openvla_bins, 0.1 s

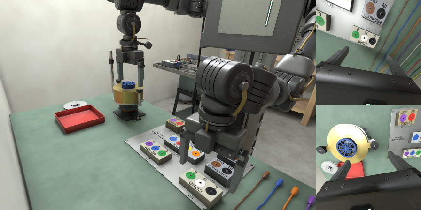R -111 -98 743, -3 92 40, 74 29 -60, 110. L 107 145 409, -3 92 40, 74 29 -60, 110. Base. Camera 1253, 3 -92 -40

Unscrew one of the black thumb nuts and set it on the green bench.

128 128 128 128 128 128 255 128 128 128 128 128 128 255 128 128 128
